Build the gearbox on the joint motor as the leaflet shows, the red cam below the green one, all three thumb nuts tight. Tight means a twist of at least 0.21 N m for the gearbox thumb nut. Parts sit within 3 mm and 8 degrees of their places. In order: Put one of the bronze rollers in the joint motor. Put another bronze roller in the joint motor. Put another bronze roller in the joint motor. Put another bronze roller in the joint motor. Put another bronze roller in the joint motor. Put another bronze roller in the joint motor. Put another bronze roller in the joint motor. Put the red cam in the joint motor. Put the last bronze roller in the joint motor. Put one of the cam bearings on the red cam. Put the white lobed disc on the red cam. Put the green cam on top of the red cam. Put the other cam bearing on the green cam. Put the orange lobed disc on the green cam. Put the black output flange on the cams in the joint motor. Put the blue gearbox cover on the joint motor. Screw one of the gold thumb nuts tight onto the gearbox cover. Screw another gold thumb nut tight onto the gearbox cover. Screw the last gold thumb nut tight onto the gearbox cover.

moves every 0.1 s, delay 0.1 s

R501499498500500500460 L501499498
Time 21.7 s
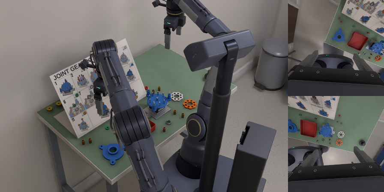C541 R530731606500600500544500590110e575695546 L467741519500600500544500590110e491695445

R498498503500500501460
R493497511501499502460
R486502524502499504460 L500500499
R480511536504498506460
R475518545505497509460
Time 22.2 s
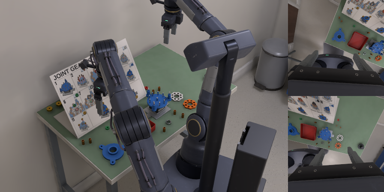C541 R525731614496600502543500590070e572696550 L467741519500600500544500590110e491695445

R473522547505497511467
R472524548506497513500
R472525547507497514500
R472525547507496515500
R472526545507496515500
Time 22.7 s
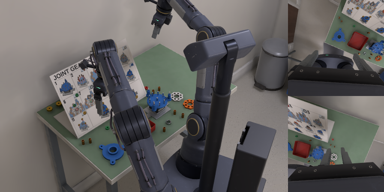C541 R510744639475596510537501593030e562700563 L467741519500600500544500590110e491695445

R472527546507496515500
R473527545506496515500
R473528545506496514500
R473530545505497514500
R475529541505497512500
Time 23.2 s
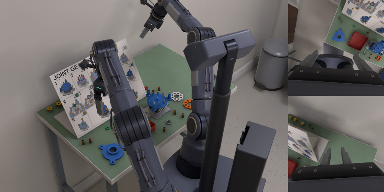C541 R495759663450585515530500595030e555711579 L467741519500600500544500590110e491695445

R479528536504498510500
R484525527503499508500
R490521517502499505500
R495512508
R498504502501500501500
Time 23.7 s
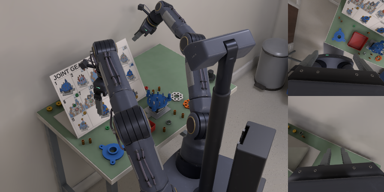C541 R486773678439577517527500596030e550727594 L467741519500600500544500590110e491695445

hold
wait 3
R500498498
R501497497
hold
hold
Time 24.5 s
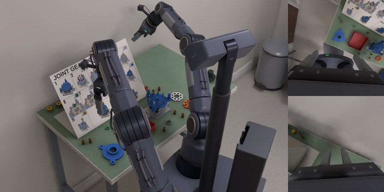C541 R486773678438577517527500596030e550728595 L467741519500600500544500590110e491695445

hold
R500499499 B500500499
B499498490
B496496474
B494494457
B492492444
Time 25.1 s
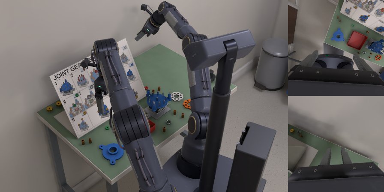C541 R493773681439577519530500595030e555728595 L469741522500600500547500589110e491695447

B491490436
B491489431
B491490434
B492491440
B493493452
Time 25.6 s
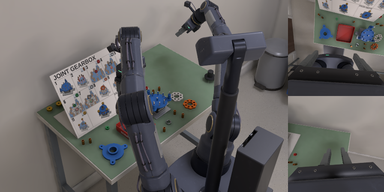C541 R549774690445577533551500586030e589728593 L489741541500600500566500576110e493695464

B496495467
B498498484
B501498489
B504497478
B507494461
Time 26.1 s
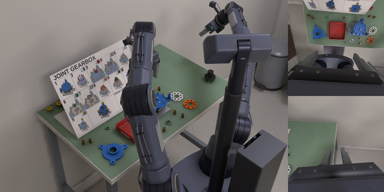C541 R575773690449577539560500580030e604728589 L499741549500600500573500568110e495695471

B509492447
B511490438
B512489433
B511489434
B510491440
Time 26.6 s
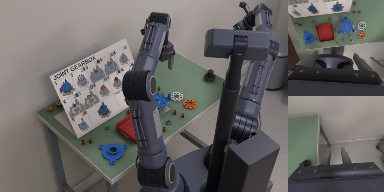C541 R617774690457577548574500567030e626728585 L515741566500600500585500552110e495695491

B508493454
B505495470
B502498487
hold
hold
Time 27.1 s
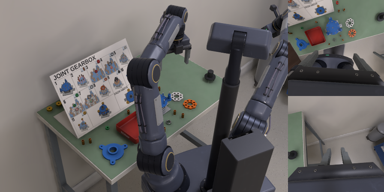C541 R648774684465577553583500555030e641728578 L529741576500600500592500539110e498695504

hold
hold
hold
hold
L492503500500500500460
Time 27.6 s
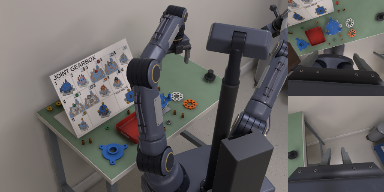C541 R647773684465577553583500555030e641728579 L528741576500600500592500539110e498695504

L483509502500500500460
L473522504500499500460
L466535505500499500460
L463544506500499500460
L462548507501499500460
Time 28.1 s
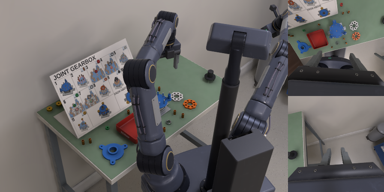C541 R647773684465577553583500555030e641728579 L518750578500600500592500540079e494695503

L464548506501499500463
L463550506
L466548506
L467549506500499500500
L466551505
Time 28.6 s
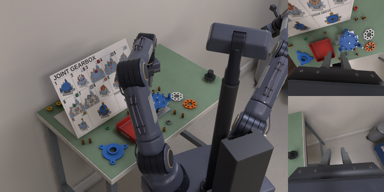C541 R647773684465577553583500555030e641728579 L499776582500600500591500541027e489697507

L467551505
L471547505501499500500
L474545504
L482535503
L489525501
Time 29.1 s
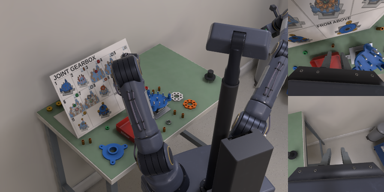C541 R647773684465577553583500555030e641728579 L483803585500600500590500543027e484703518

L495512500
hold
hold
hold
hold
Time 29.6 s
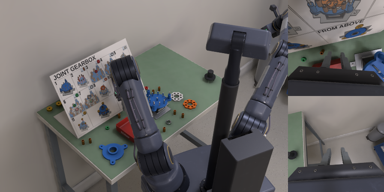C541 R647773684465577553583500555030e641728578 L480810585500600500590500543027e482706521

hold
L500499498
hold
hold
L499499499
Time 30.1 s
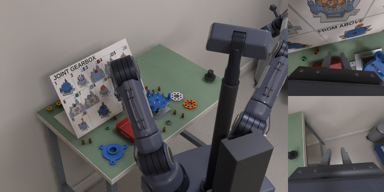C541 R647773684465577553583500555030e641728579 L480809585500600500590500543027e482705521

hold
L498499498500499500500
L493496495500495500500
L485493490500491500500
L474494484500484500500
L467498480500478500500
L472504482500481500500
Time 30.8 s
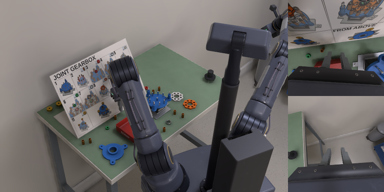C541 R647773684465577553583500555030e641728579 L474808582500600500584500555027e481704517

L481506488500488500500
L490505493
L496501497500498500500
hold
hold
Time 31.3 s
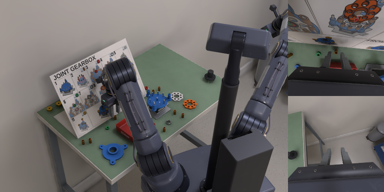C541 R647773684465577553583500555030e641728579 L466810576500600500571500570027e479704515

L499503499
L499507499
L500510499
L500510499
L500508499
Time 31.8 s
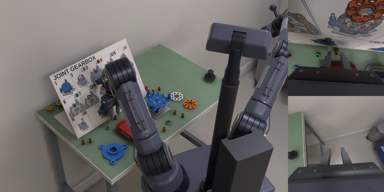C541 R647773684465577553583500555030e641728579 L465812576500600500571500571027e479705516

L499507499
L499505499
L500503499501500500473
hold
hold
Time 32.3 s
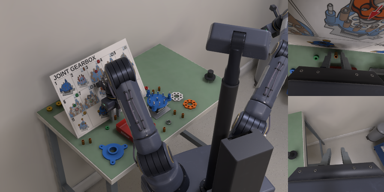C541 R647773684465577553583500555030e641728579 L465816577500600500571500571027e478706518

hold
hold
hold
L500498499500501500500
L502490499500503500500
L508480500500505500500
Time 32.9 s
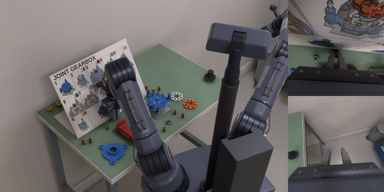C541 R647773684465577553583500555030e641728579 L466815576500600500571500570011e478705518

L522472502500512500500
L535467504500520500500
L544466505500526500500
L548468506500529500500
L552471506500531499500
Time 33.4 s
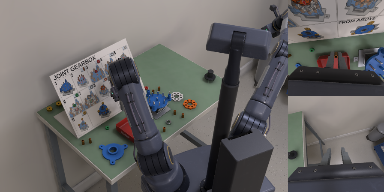C541 R647773684465577553583500555030e641728579 L479801579500600500588500548011e482701512

L553475506500530499500
L549482505500525500500
L542489504500519500500
L529500503500512500500
L516508501500507499500
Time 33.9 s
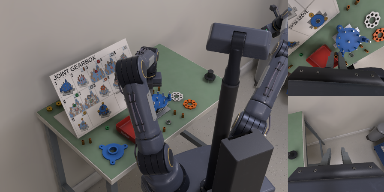C541 R647774684465577553583500555030e641728579 L505790582500600500600500502011e488699512

L506507500
L501502499
hold
hold
L499502499
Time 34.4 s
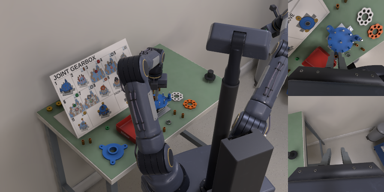C541 R647773684465577553583500555030e641728578 L510792583501600500600499495011e489700515

L499504499500500501500
L499504499
L500504499
L500505499
L499507498
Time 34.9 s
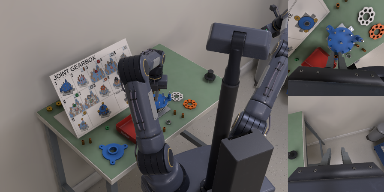C541 R647773684465577553583500555030e641728579 L510795583500600500600500495011e490700516

L499508498
L499508499
L499508499
L500507499
L500505499
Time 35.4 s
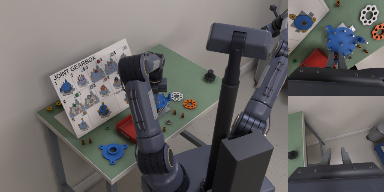C541 R647773684465577553583500555030e641728579 L510799583500600500600500495011e490701518

L500503499
hold
hold
L499500498500500500510
L499500498500500500505
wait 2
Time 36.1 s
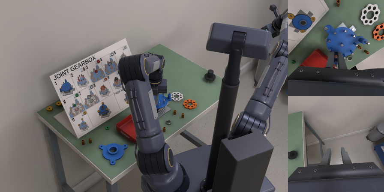C541 R647773684465577553583500555030e641728579 L510800583500600500600500495015e490702518

R495497497500500500497 L500495499
R487494493499500499500 L500488499
R473493487498499498500 L496479498500498500500
R458496481497499498500 L489471494500495500500
R450501478496499497500 L476469489501491499514
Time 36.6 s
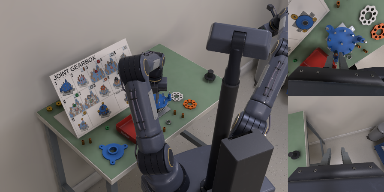C541 R642772681465578552583500556030e639723575 L509796583499600500600501496016e490701516

R445504475495499497500 L460471482501486499500
R445506475494498496500 L449478477500483500500
R445507475494498496500 L445485475499480500500
R444508476493498496500 L443492475499479500500
R446508475493498495500 L442497474500479500500
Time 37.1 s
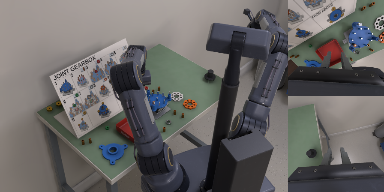C541 R614775669469584544582500558027e629710566 L488783574500600500597500523030e484697500

R446509475493498495500 L444502475500481500500
R447510475493498495500 L448506477500484501500
R447510476492498495500 L459511481500488501500
R447511476492498495500 L473513487500492500500
R447512476492498495500 L485511492500496500500
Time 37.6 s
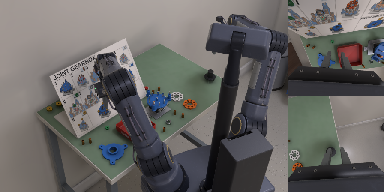C541 R586780656476592532580500560027e619705564 L461785561500600500585500552030e479697491

R448512476493498494500 L494505497
R448512476493498494500 L499501499
R447513475493497495500
R448514476493498495500
R449514476493498495500
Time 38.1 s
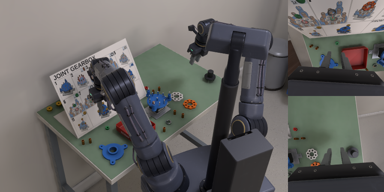C541 R557787643485597519577500563027e605706569 L457788560500600500583500555030e479697491

R449515477493498495500
R448517476494498495500
R450518477495498496500
R450519477495498496500
R452521479495499496500
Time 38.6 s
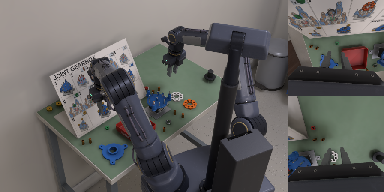C541 R530796631494600507575500566027e586712574 L457788560500600500584500555030e479697491

R458522481496499497500
R467522485497499498500
R480520491
R490515494
R498506498500500500500
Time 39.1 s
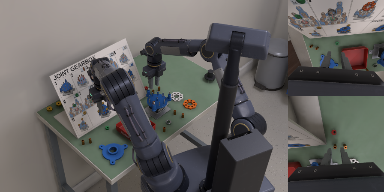C541 R510808622500600500574500567027e568721577 L457788560500600500584500555030e479697491

hold
hold
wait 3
R502500500 L502499500
R503500500
hold
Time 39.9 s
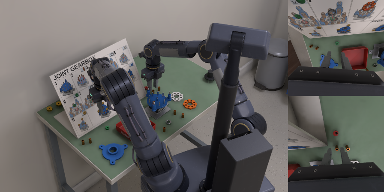C541 R509810622500600500574500567027e567722577 L457788560500600500583500555030e479697491

hold
hold
R501502499
R502506500
R502509500
R501510499
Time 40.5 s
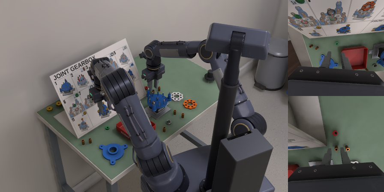C541 R510811622500600500574500567027e568723577 L457788560500600500584500555030e479697491

R501508499
R501506500
R501504500
R501502499500500500473
hold
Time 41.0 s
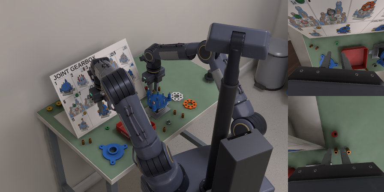C541 R510815622500600500574500567027e567724578 L457788560500600500584500555030e479697491

R501500499
hold
hold
hold
R501498499
R501488499500499500500
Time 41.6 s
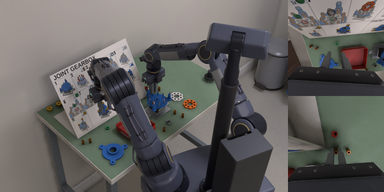C541 R510816622500600500574500567011e567724578 L457788560500600500584500555030e479697491

R500476498
R500460493500497501500
R500449487500495501500
R499448477500493500500
R498456468500493499500
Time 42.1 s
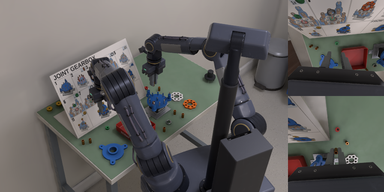C541 R510798618499600500570500571011e570718574 L457788560500600500584500555030e479697491

R497472460500494499500
R498490459500495500500
R498506469
R500515483499499500500
R500512493499499500500
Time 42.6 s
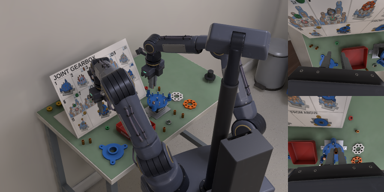C541 R508790600500600501564500577011e575708565 L457788560500600500584499555030e479697491

R501504498
hold
hold
R501501500
R501503500
R501504500
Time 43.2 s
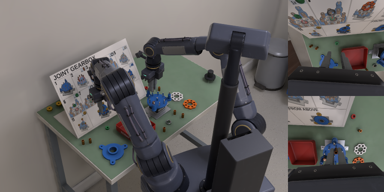C541 R508793600500600500563500578011e574709565 L457788560500600500584500555030e479697491

R501504500
R501505500
R501507500
R501510500
R501508500
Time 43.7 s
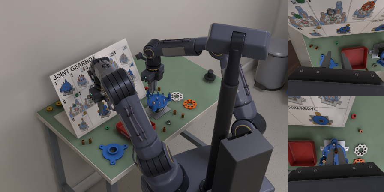C541 R509796600500600500563500578011e574709566 L457788560500600500584500555030e479697491

R501507500
R501507500
R501506500
R501503500
hold
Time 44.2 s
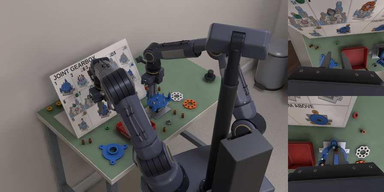C541 R509800600500600500563500578011e573710567 L457788560500600500584500555030e479697491

hold
R501500500500500500510
R501500500500500500505
hold
hold
R501495498 L506497499500499500497
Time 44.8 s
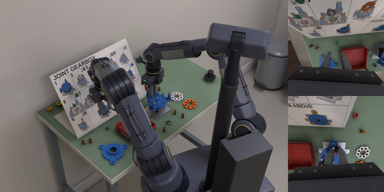C541 R509800600500600500563500578016e573711567 L457788560500600500584500555030e479697491

R501488498 L514493498
R506482500500501500500 L528494497500497500500
R515479502500503500500 L543501497500495500500
R529479505500507500514 L555508497500494500500
R544481508500511500500 L558512497500493500500
